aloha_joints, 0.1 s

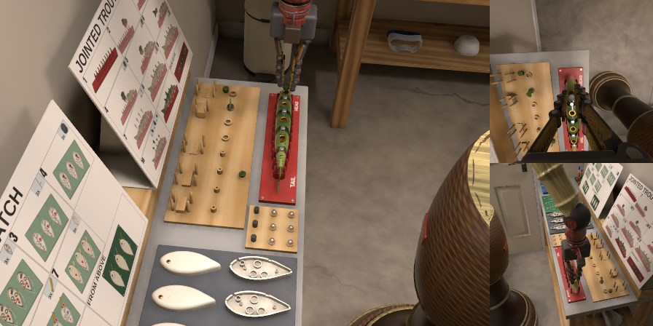R joints 27 30 21 95 0 34 -128, 545 -265 102, -1 0 -100, -98 -19 0, 14. Torso joints 331. Base. Camera 397 633 852, 17 -63 -76, -96 -28 2
[0.478, 0.525, 0.367, 1.666, 0.003, 0.586, -2.239, 0.11, 0.331, 0.000, 0.000, 0.000]

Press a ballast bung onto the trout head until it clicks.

[0.477, 0.524, 0.367, 1.666, 0.004, 0.585, -2.238, 0.06, 0.331, 0.000, 0.000, 0.000]
